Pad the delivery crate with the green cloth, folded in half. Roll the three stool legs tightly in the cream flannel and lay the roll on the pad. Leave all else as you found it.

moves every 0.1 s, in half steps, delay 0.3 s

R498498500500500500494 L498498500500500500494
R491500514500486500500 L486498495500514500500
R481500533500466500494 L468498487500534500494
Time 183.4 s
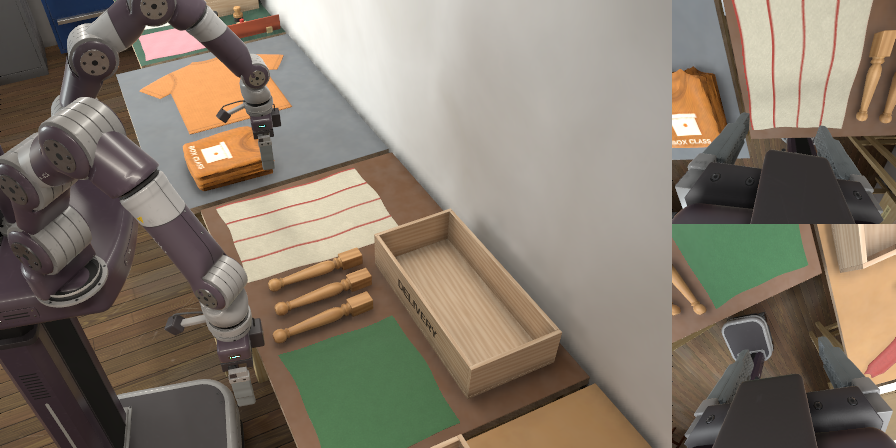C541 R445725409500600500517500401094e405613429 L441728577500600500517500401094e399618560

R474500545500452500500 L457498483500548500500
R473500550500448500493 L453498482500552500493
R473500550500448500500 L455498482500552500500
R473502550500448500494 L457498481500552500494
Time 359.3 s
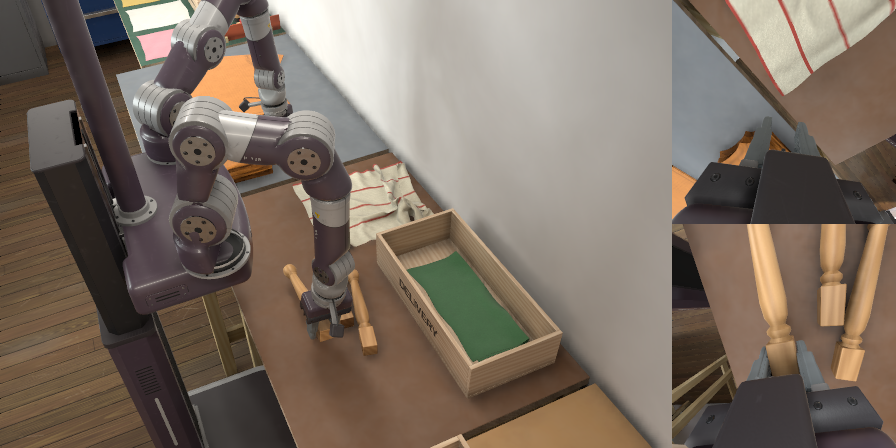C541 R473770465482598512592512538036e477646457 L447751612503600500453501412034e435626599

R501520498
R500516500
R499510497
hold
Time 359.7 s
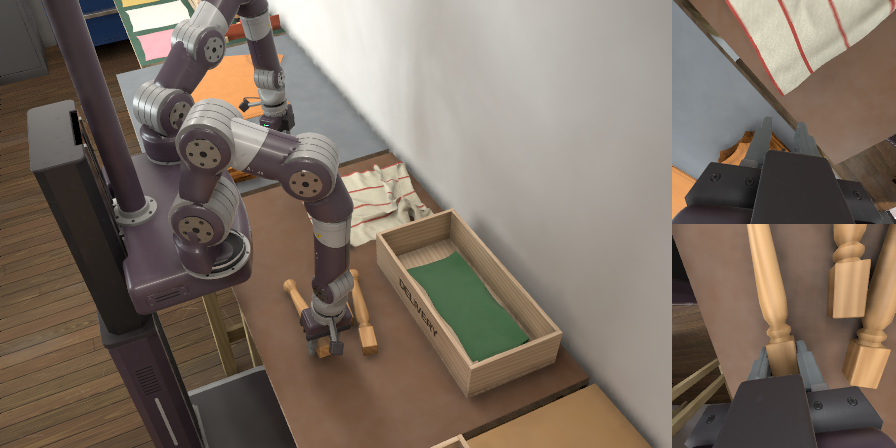C541 R472777462482598512592512538036e478652456 L446751612503600500453501412034e435626599

hold
hold
hold
R500500500496500499510
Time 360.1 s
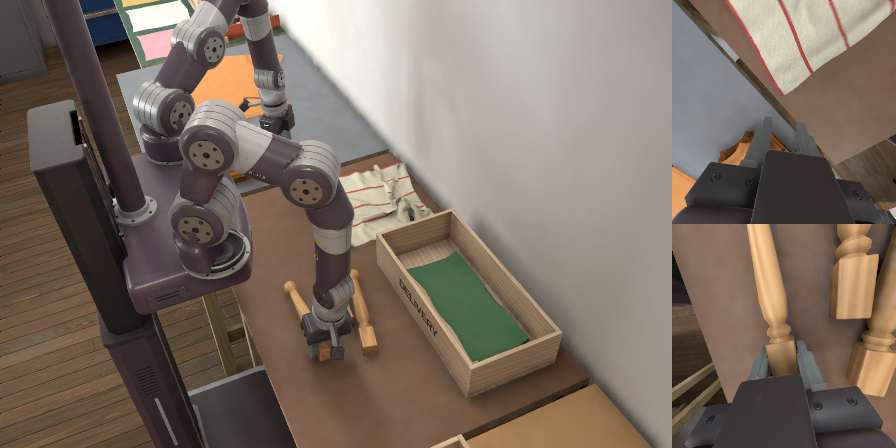C541 R472779462482597513592512538036e478653455 L446751612503600500453501412034e435626599

hold
hold
hold
hold
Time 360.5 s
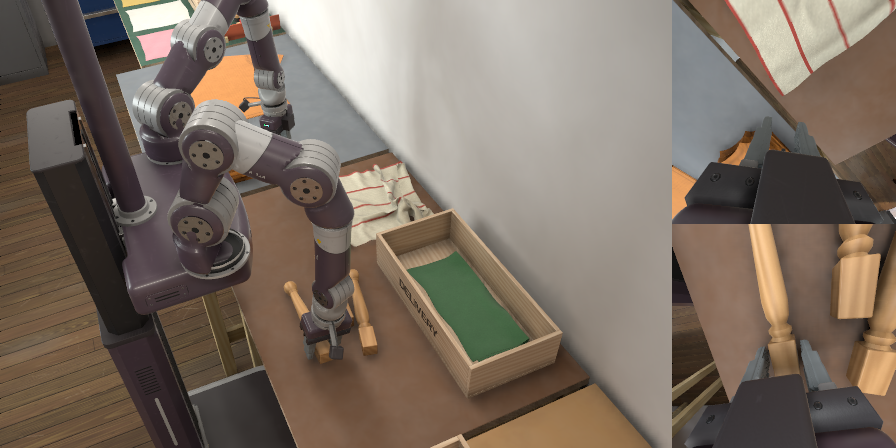C541 R472779462482598512592512538045e478653456 L446751612503600500453501412034e435626599

R499494497
R501484498
R498464499
R499448502e481450503
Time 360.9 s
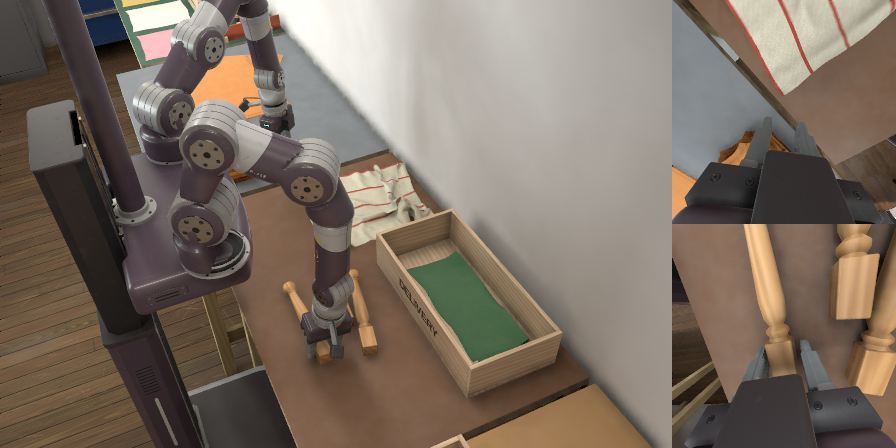C541 R472779462482598511592512538046e478653456 L446751612503600500453501412034e435626599

R503446514496500494500e472448521
R506452533493500491500e475452542 Le501500503
R509460553491500486500e472458560
R513468565488502482500
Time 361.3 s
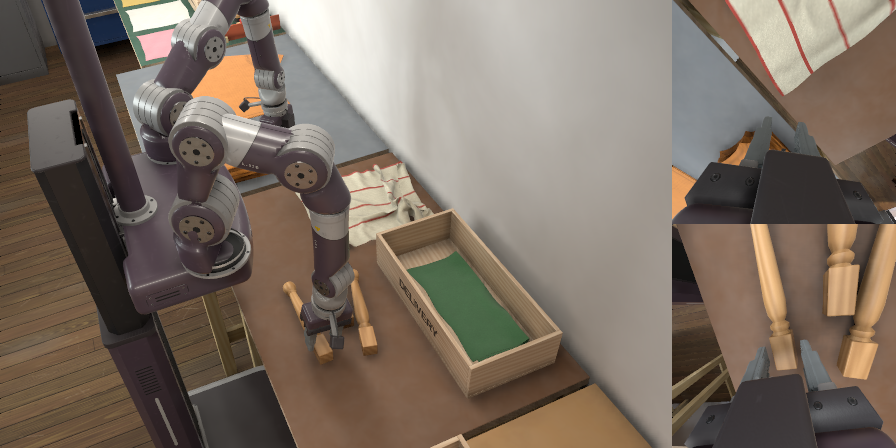C541 R473769463484598510592511538046e474643458 L446751612503600500454501411034e435625599

R514472572490504483500
R513478576494504487497
R511484580499506493497
R510490582501506498500
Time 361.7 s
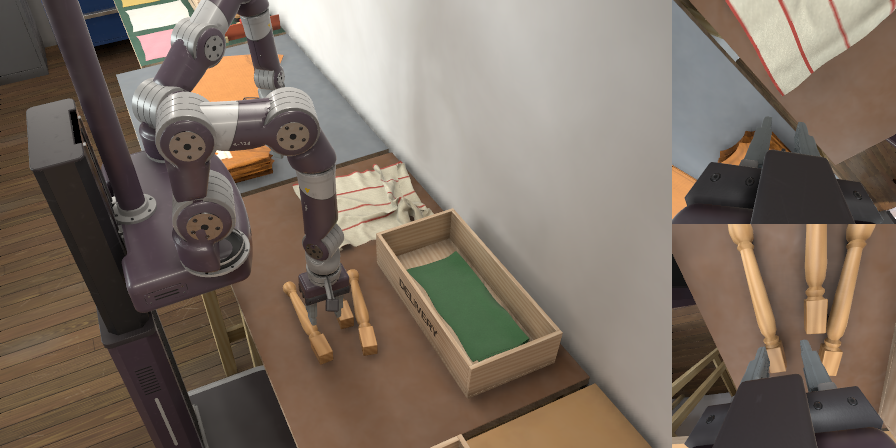C541 R476762477496600501593503536046e470635473 L446751612503600500453501412034e435626600

R512492582502506501500
R511494575502508501500
R505496547
hold
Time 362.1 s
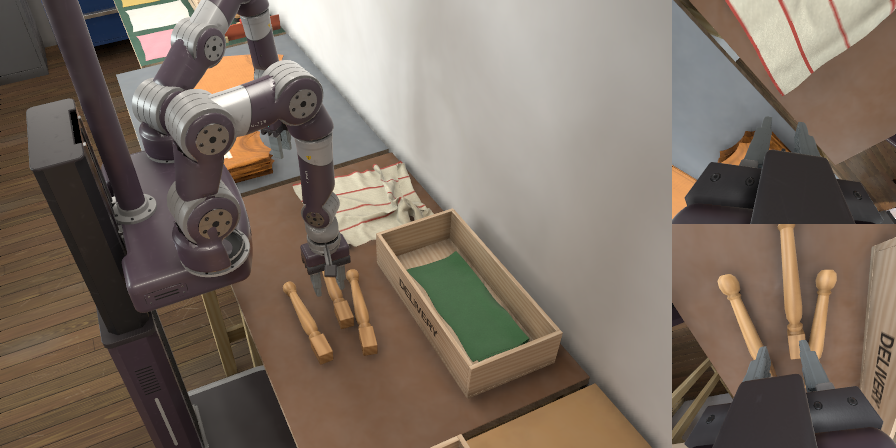C541 R479760494500600499595500532043e472633489 L446751612503600500453501412034e435625599

R499498502
hold
R500502500
R501522503500502500500
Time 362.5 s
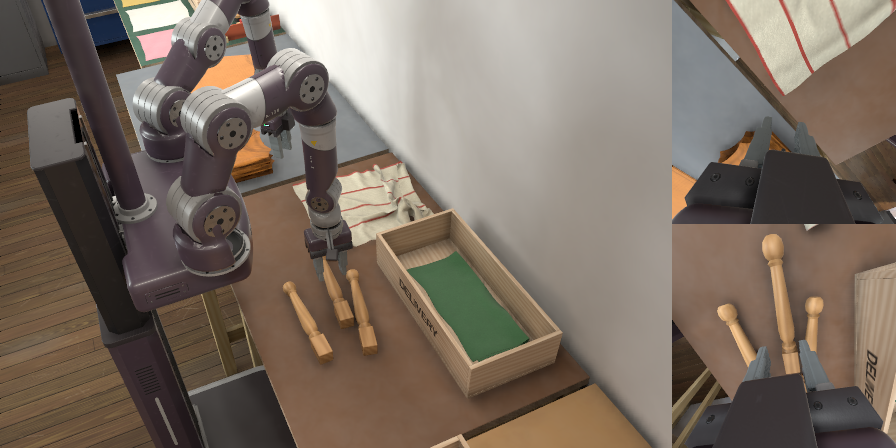C541 R479759500500600500595500530043e472632495 L446751612503600500453501411034e435625599

R501542507500504500500
R503550510
R503548508501504498500
R502542505
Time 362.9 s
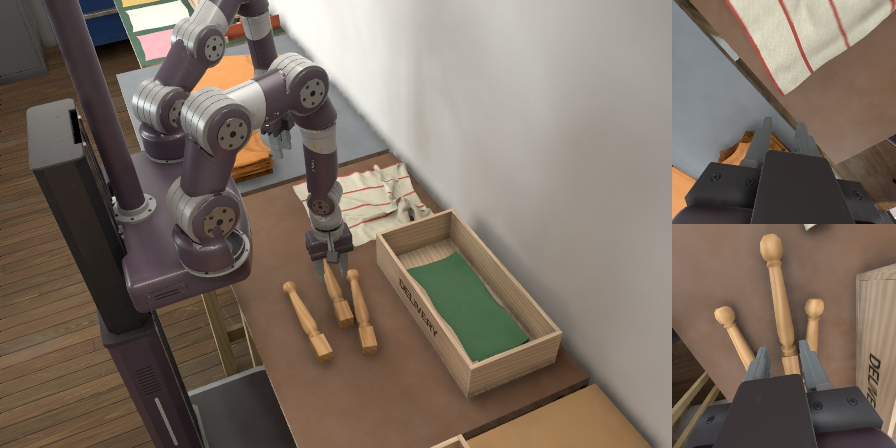C541 R480764501500600499596501528043e473637496 L446751612503600500453501412034e435625599

R499536502
R500532500502500501500
R501530498
R501518498
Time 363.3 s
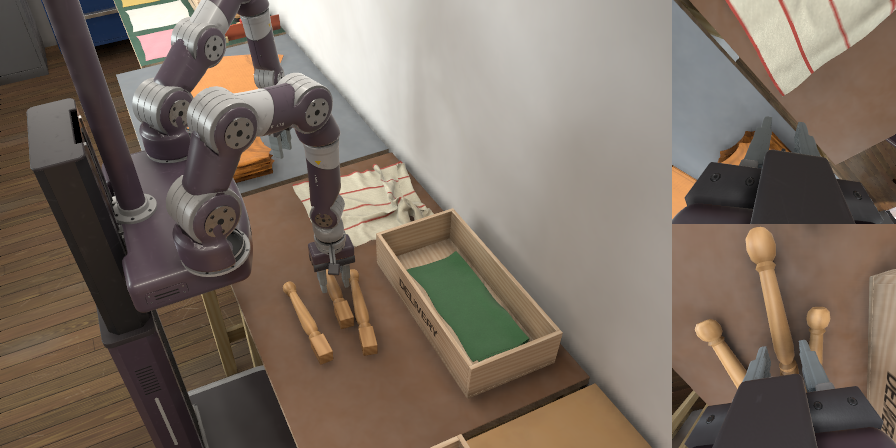C541 R480774503500600499596500527043e473647497 L446751612503600500453501411034e435625599

hold
hold
R499498497501500498460
R499498497501500498460
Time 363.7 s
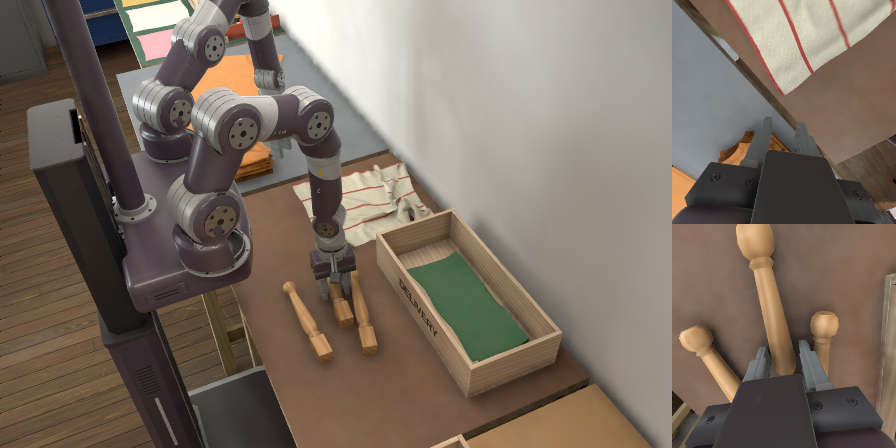C541 R480779503499600500596501527043e474652497 L446751612503600500453501412034e435625599

R498498499500500500460
R498498499500500500490
R499498497500500500490
R499498497500500500490
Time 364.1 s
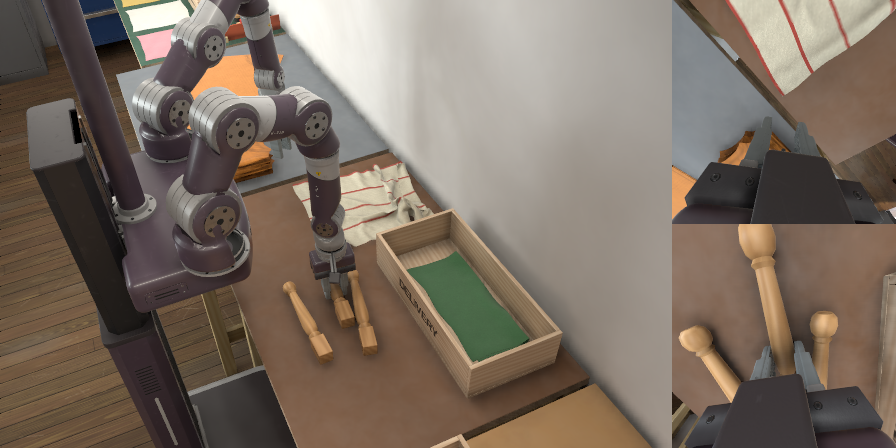C541 R480778503500600500596500527029e473652497 L446751612503600500453501412034e435625599

hold
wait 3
R496488494
R490480487500498500500
R485482468500492500500
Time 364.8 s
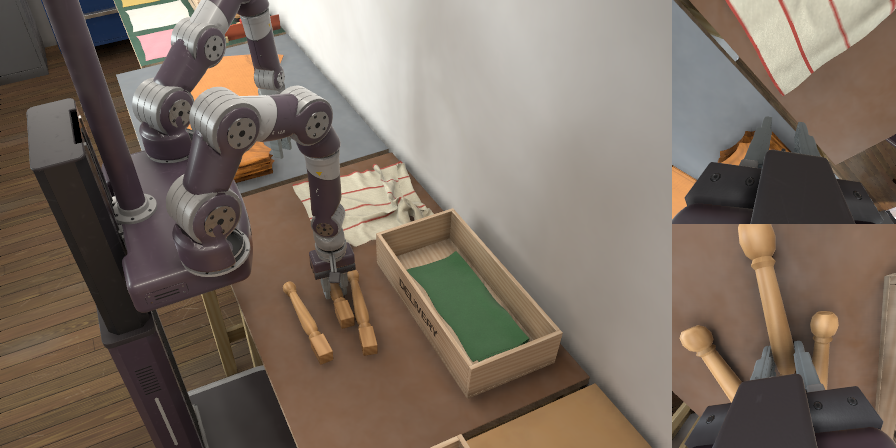C541 R480778503500600500596500527029e473651497 L446751612503600500453501412034e435625599

R483490446500486500500
R484498433500484500500
R486502432500486500500
R493508441498492499500
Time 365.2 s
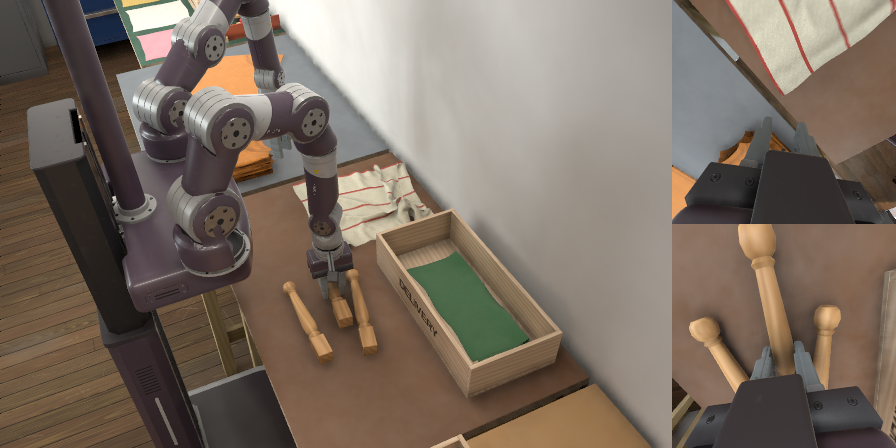C541 R478775498500600500595500531029e470648490 L446751612503600500453501412034e435625600

R498512456498496499500
R501512477
R499510491
hold
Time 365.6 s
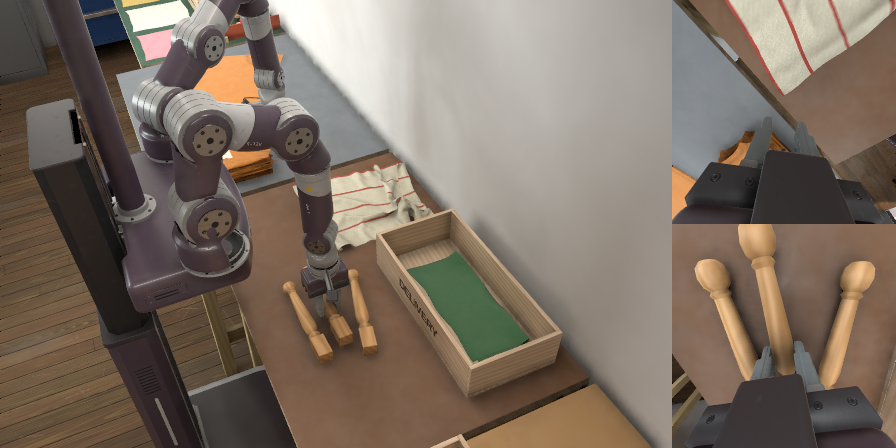C541 R476777485500600500592500538029e468650480 L446751612503600500453501411034e435625599

R498500499
hold
hold
hold
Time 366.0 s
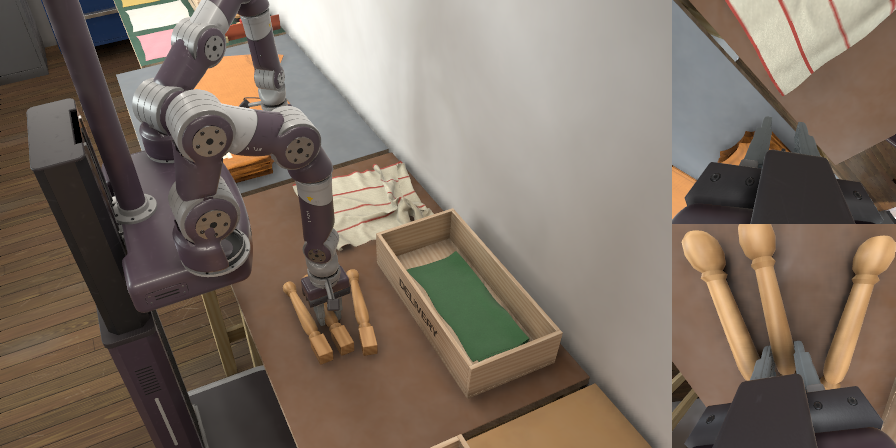C541 R476778484500600500592500539029e468652480 L446751612503600500453501412034e435625599

hold
hold
R498500499
hold
hold
R498500499500500500510
R499500497500500500506
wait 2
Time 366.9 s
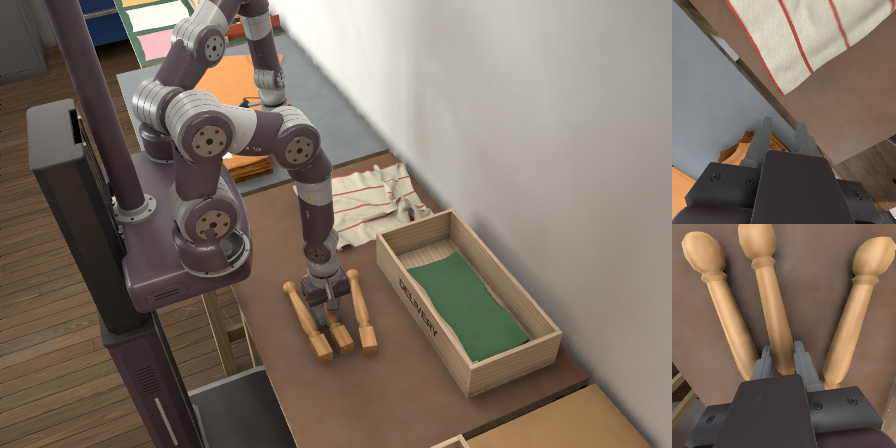C541 R476778484500600500592500539040e468652480 L446751612503600500453501412034e435625599

hold
R498498499
R498494499
R498484499
R498466499500500500503
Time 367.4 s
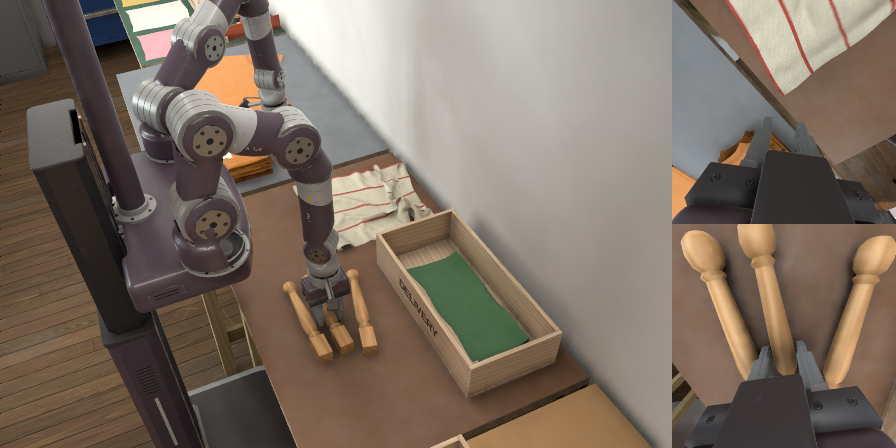C541 R476778484500600500592500539035e468652480 L446751612503600500453501412034e435625599

R500446504
R500440517
R503444536
R508456561
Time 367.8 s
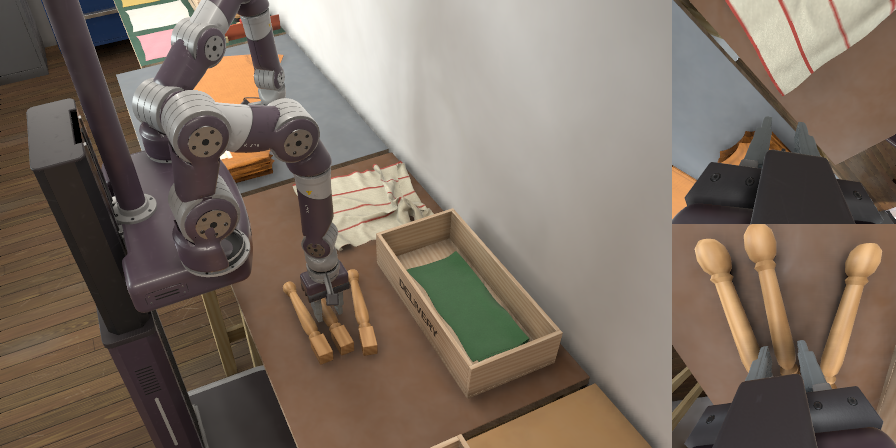C541 R476771484500600500592500539038e468645480 L446751612503600500453501412034e435625600

R512474589
R513486602501502503497
R512490600
R511490586
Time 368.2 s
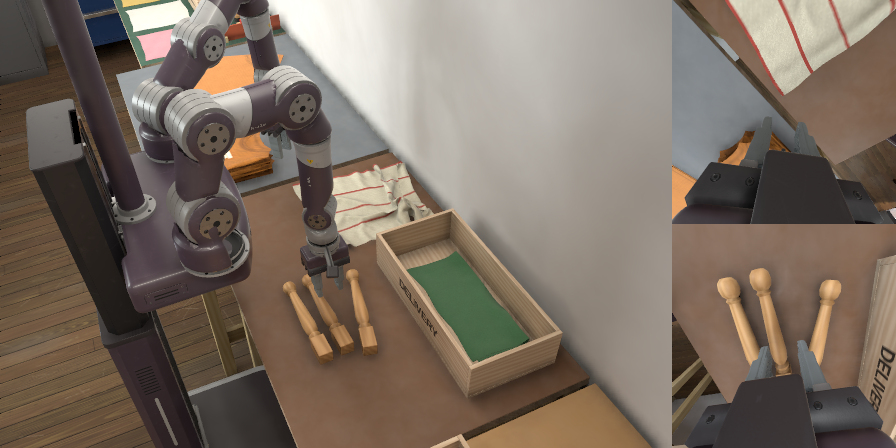C541 R478762497501600499592500539038e471635492 L446751612503600500453502412034e435625599

R505494552
hold
R501498503
hold
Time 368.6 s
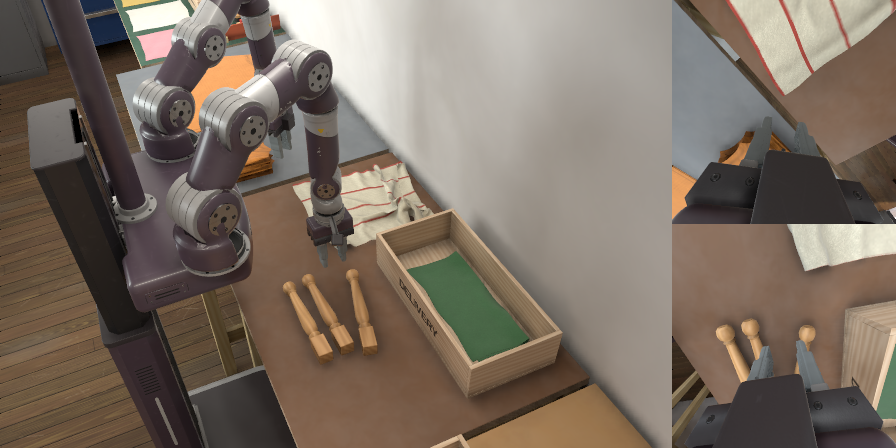C541 R480761514500600499592501538035e474634508 L446751613503600500453501412034e435625599

hold
R501498498
hold
R502498512e490502503
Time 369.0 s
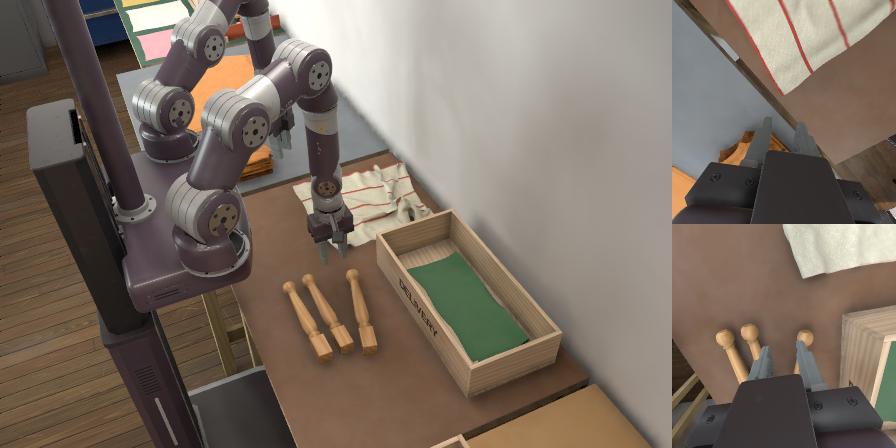C541 R480761515499600500592500538035e474634508 L446751612503600500453501412034e435625599

R506494554500502500500e476506516
R513490591498502499500e467510530 Le500500500
R519488604
R526488601499502497500
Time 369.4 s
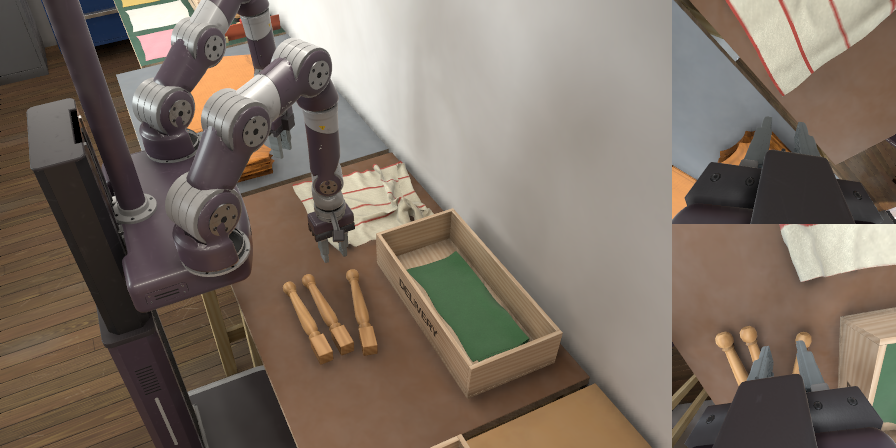C541 R481760520499600502593500538035e473634510 L446751612503600500454501411034e435625600

R535496585
R550504569
R561508559
R557508546
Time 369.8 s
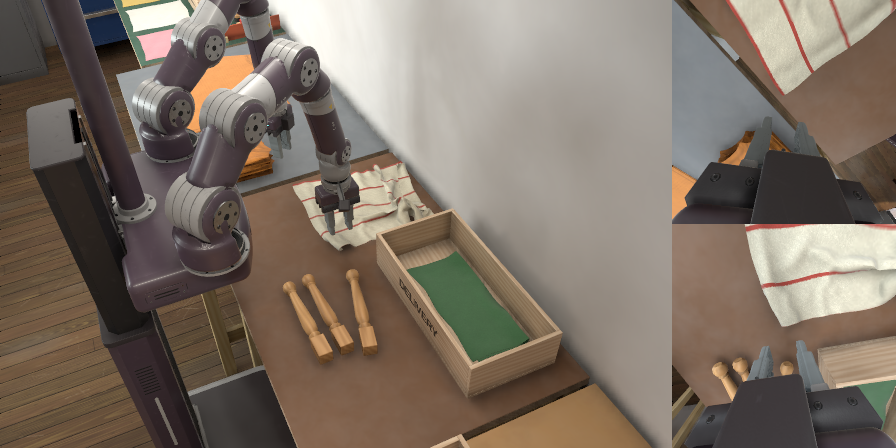C541 R487759541500600499593500537035e469638516 L446751612503600500453501412034e435625599

R531504525
R509500506
hold
hold
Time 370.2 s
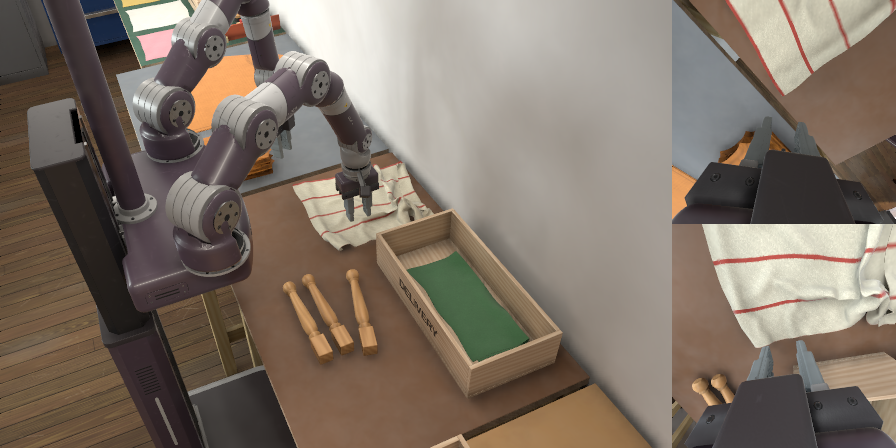C541 R498761552499600499593501537035e473646519 L447751612503600500453501412034e435625599

hold
hold
hold
L502498501501502498500
L507500503501504496500
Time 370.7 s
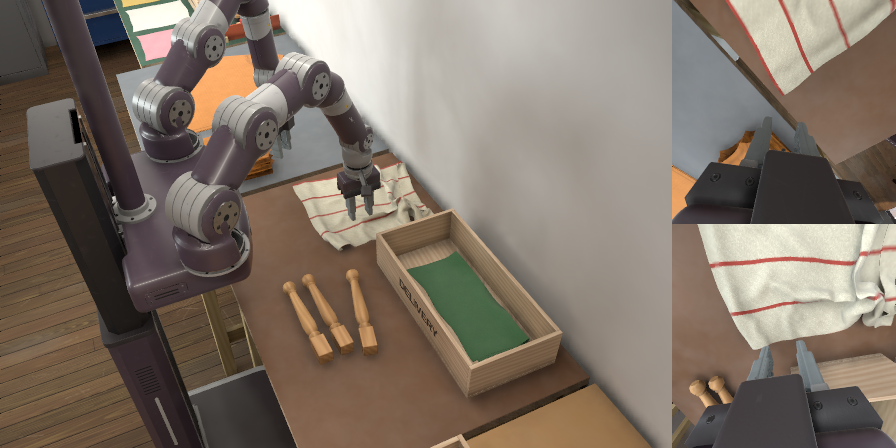C541 R498761552500600500593500537035e473646519 L446751612503600500453501412034e435625599

L514500508504506495500
L518500514506508496500
L523500518509510495500
L525502523511510494500
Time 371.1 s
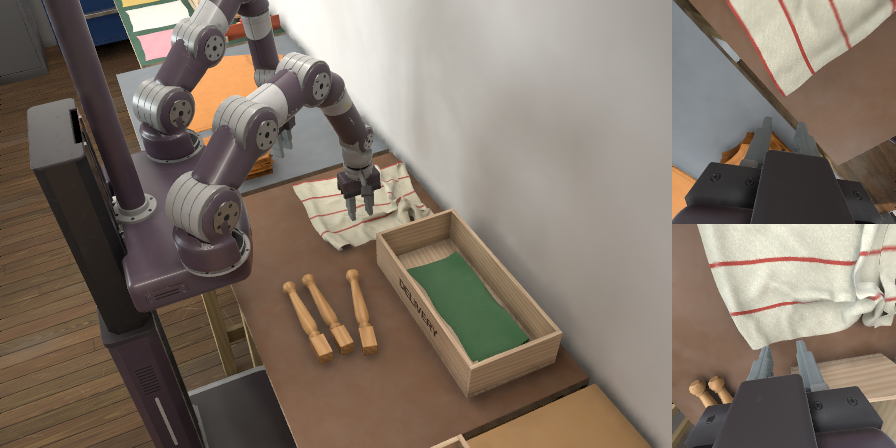C541 R497761552500600500593500537035e473646519 L448751613505600501452503412034e435626600

L526502527513512494500
L527500530515514495500
L526500532516514498500
L523500533517516500500
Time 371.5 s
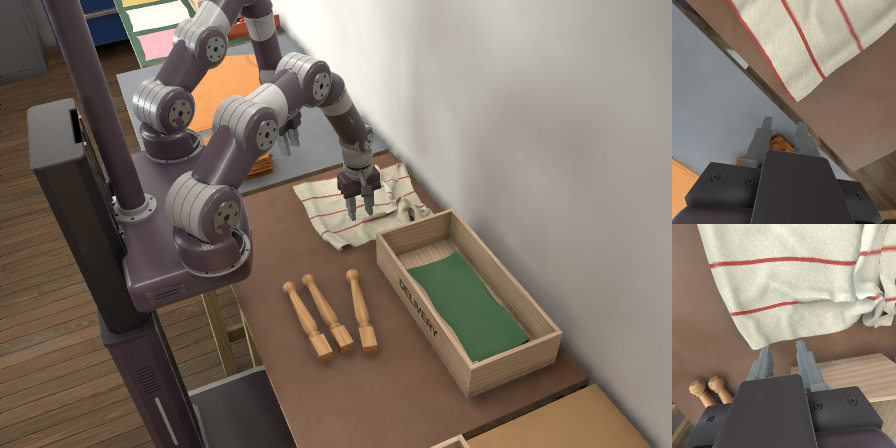C541 R498761552500600500593500537035e473646519 L453752618508599507446510417034e437627600

L518502531517516505500
L514502529515516510500
L509502525512516513500
L507504516507516514500e514514497
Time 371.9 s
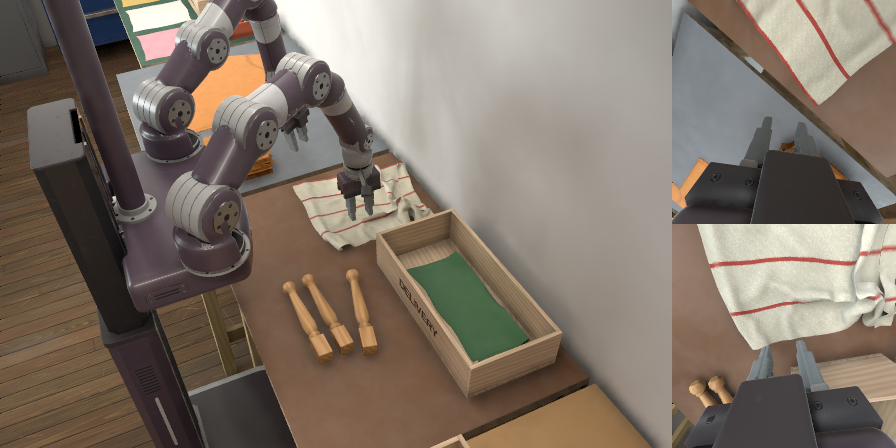C541 R498761552500600500593500537035e473646519 L458753626511598517436520426034e440630600

L503506508502518516500
L502508501500518515500
L502510490497518514500
L504510480493518512500
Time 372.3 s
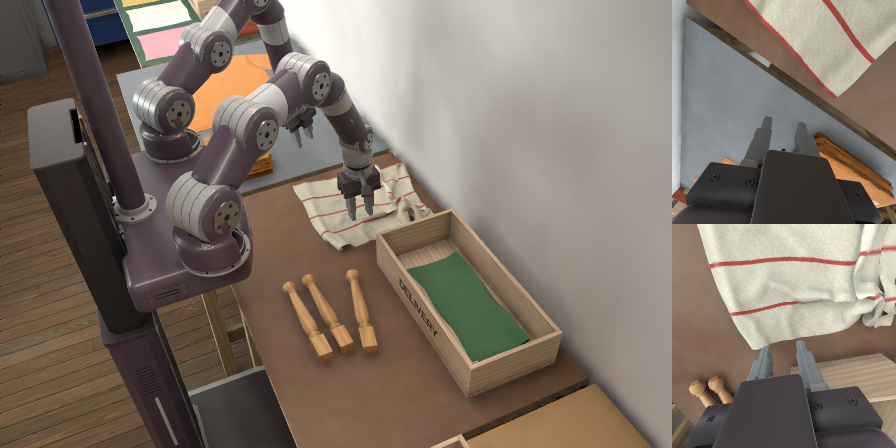C541 R498761552500600500593500537035e473646519 L460754631504597523426519435034e443633599

L508510475489516511500
L509510471486516507500
L513510467486518503500
L517508468485516500500
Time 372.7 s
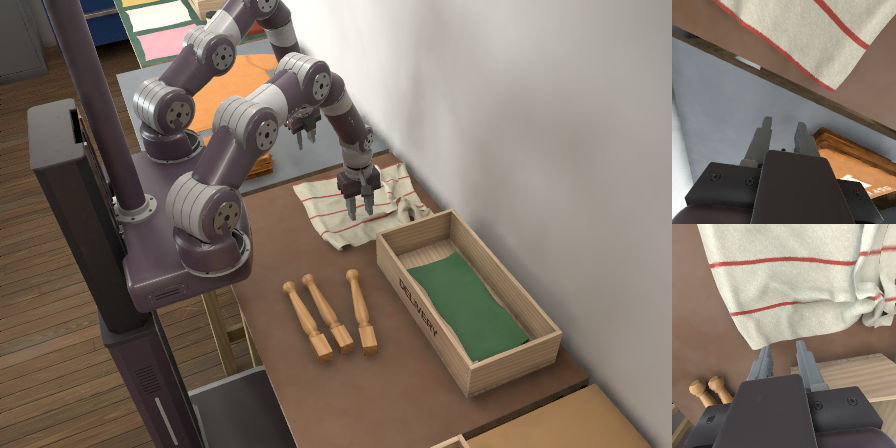C541 R498761552500600500593500537035e473646519 L461757628497598520417508445034e446636598

L517506468486514499500
L519506469486514497500
L517504473489512496500
L515502478491510496500
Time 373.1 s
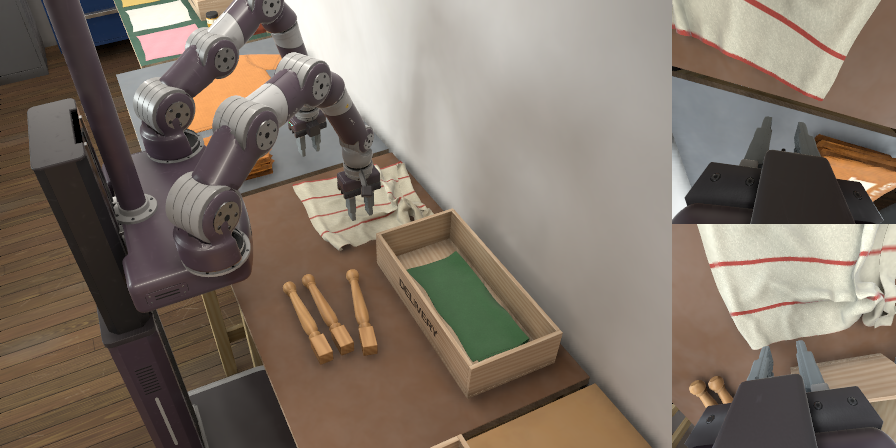C541 R498761552500600500593500537035e473646519 L465759622496599509411500455034e448638597

L510500485493506497500
L506500490495504496500
L502498494
hold
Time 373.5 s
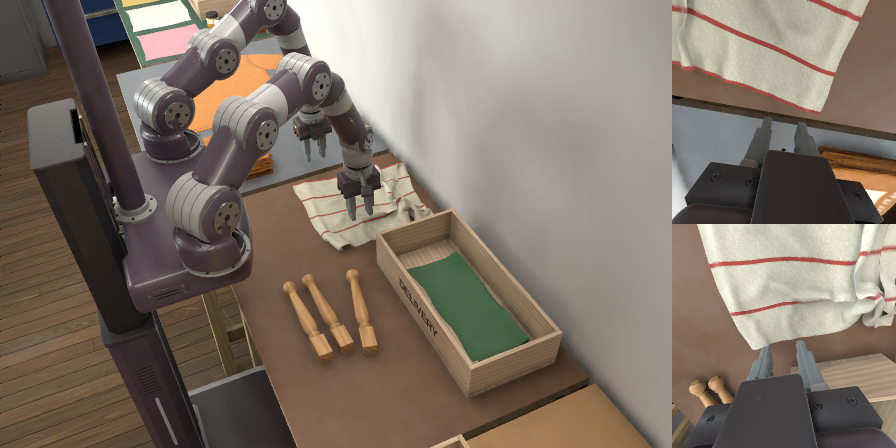C541 R498761552500600500593500537035e473646519 L469760617499600502407499463034e449639597

hold
hold
B494499499
B481496498
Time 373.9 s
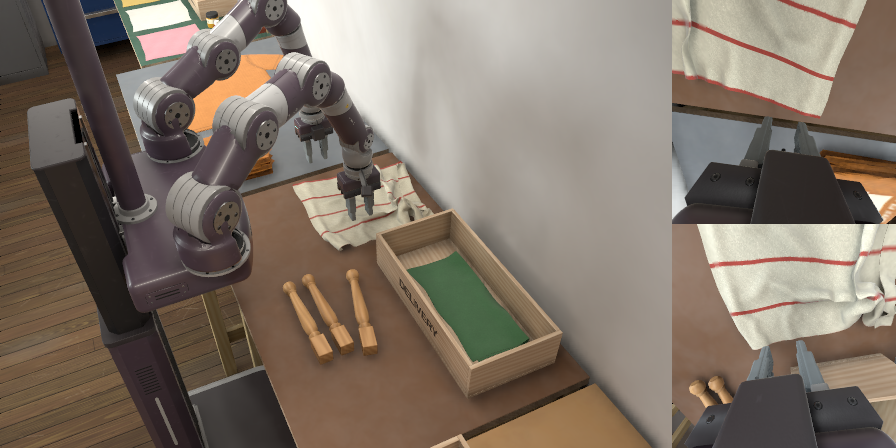C541 R498761552500600500593500537035e473646519 L469760617500600500407500464034e449639597

R495496496 B468493498
B464493498
B472495498
B486497498
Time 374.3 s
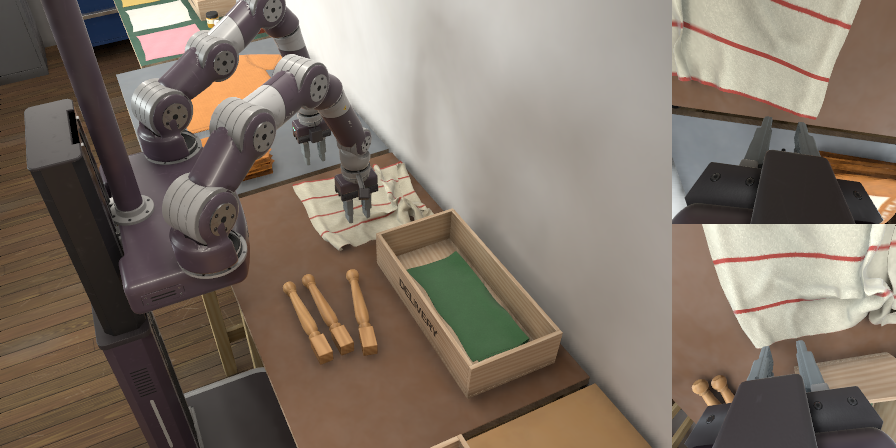C541 R492761548500600500593500536035e467645514 L464761613500600500407500464034e443638593

hold
hold
hold
hold
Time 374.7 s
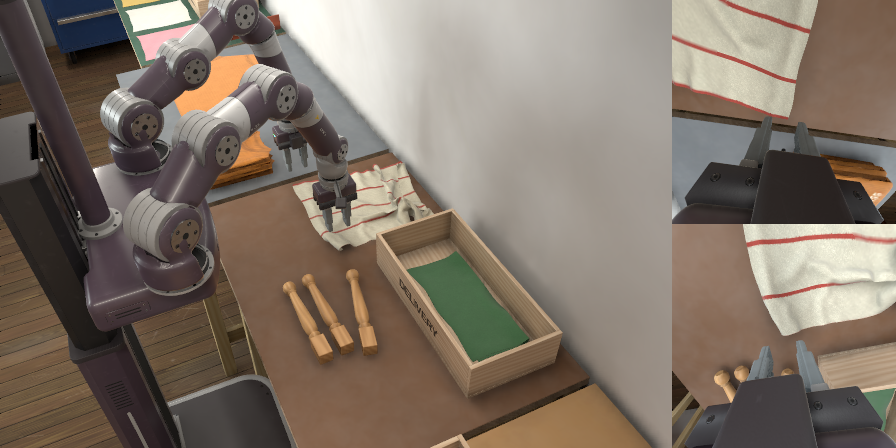C541 R484760542500600500593500536035e461646510 L457760607501600500407501464034e437639588

hold
hold
hold
hold
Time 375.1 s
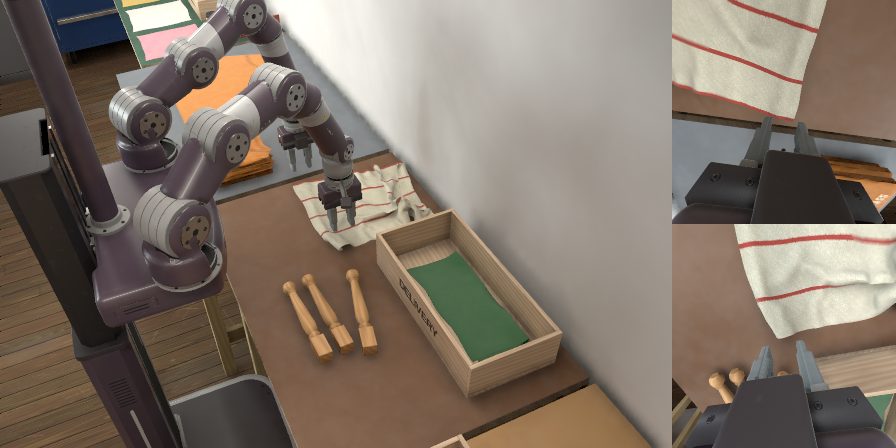C541 R485760542500600500593500536035e461646510 L457760608500600500407500464034e437639588

R498524506 L499524504
R494548510 L495548507
R493558512 L495558509500498500500
R495556513 L496556509
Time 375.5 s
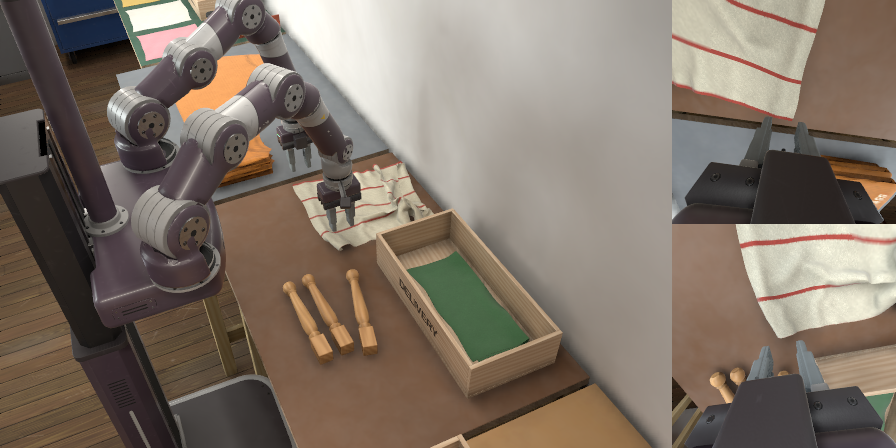C541 R485763543500600500593500536035e461648511 L458762608500600500407500464034e437641589

R496550509 L497548507
R496540505 L497538503
R497528501 L496526499
R498518499 L498516499
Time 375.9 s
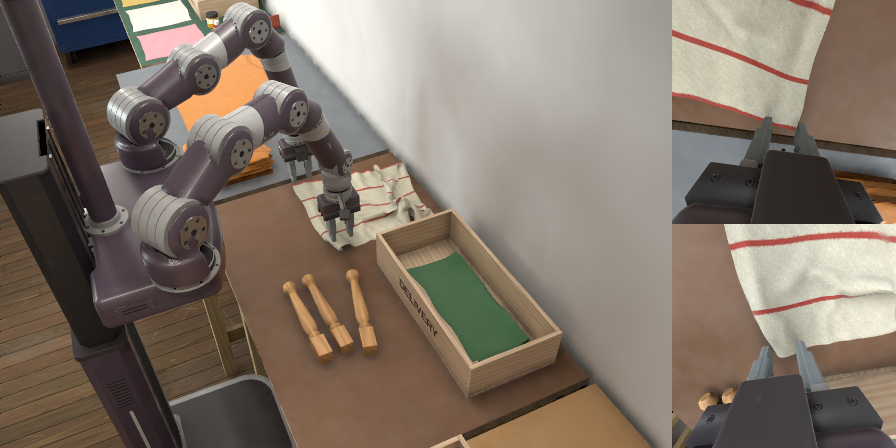C541 R484775546500600500593500536035e462659514 L457775611500600500407500464034e439652593

R499514497 L498512499
R499514497 L499512497
hold
R499508497 L499508497
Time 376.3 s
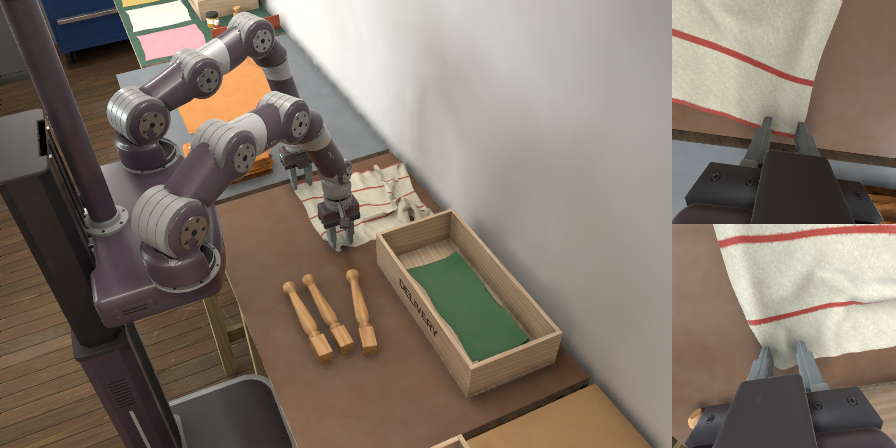C541 R484780546500600500593500536035e462664515 L457780611500600500407500464034e440656594

hold
hold
L499506497
R499506497500500500494 L499506497500500500495
R501506498 L501506498
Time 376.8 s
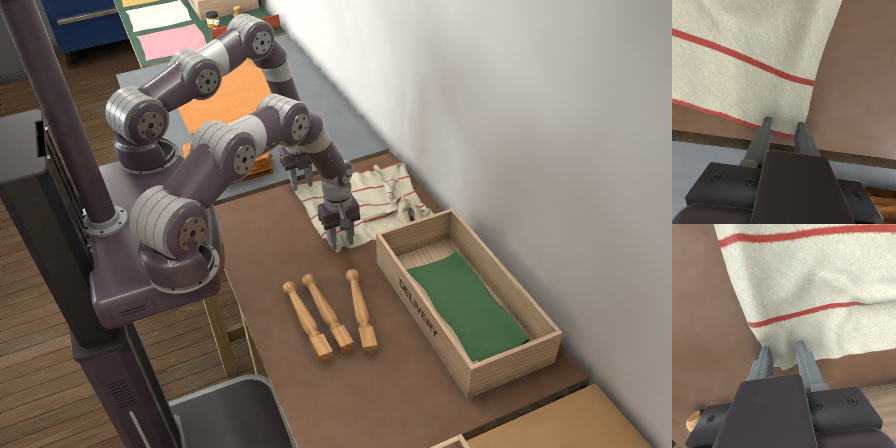C541 R484780547500600500593500536035e462665515 L457780611500600500407500464034e440657594

R504506500501500498495 L503506499500500500495
R506506500 L504506500
R506506500500500500495 L504506500500500500495
R506506500 L506506500
R506506500501500498494 L506506500500500500495
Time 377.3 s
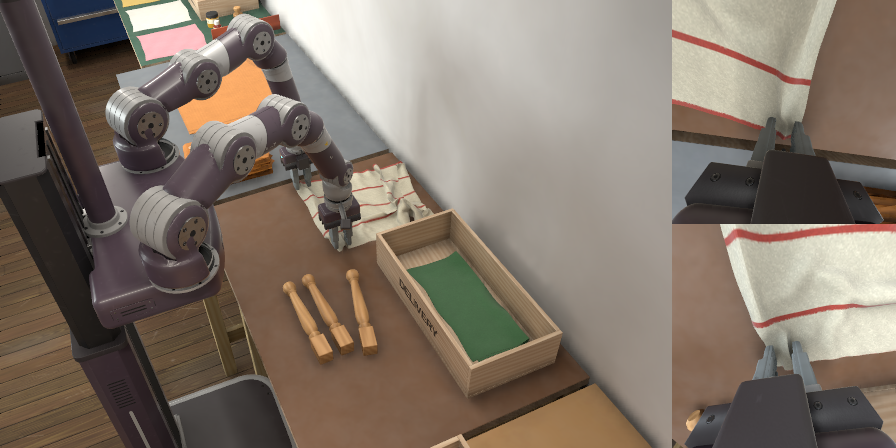C541 R485780547500600500593500536025e462665515 L457780611500600500407500463024e440657594

R506506500 L506506500
R506506500500500500495 L506506500500500500495
R506506500 L506506500
R507506498501500498497 L506506500500500500497
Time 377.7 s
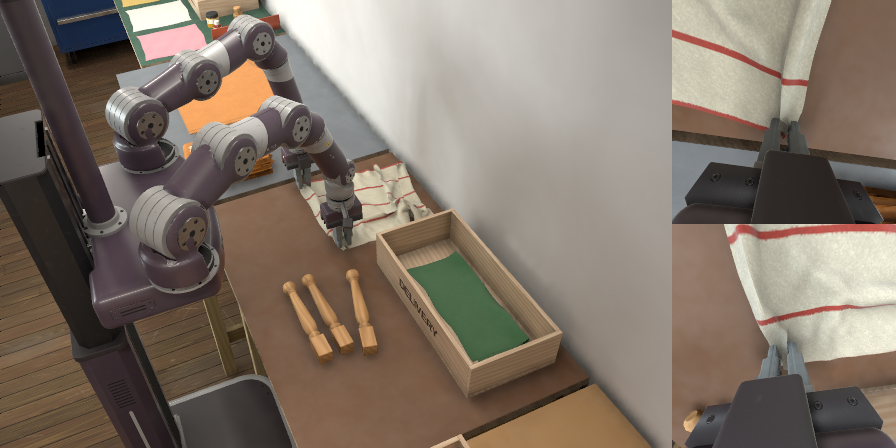C541 R486780547499600500593500536014e463666515 L458780611500600500407500463015e440658594

R505506498 L506506500
R505506498 L506506500
R506506500 L506506500
R506506500 L506506500
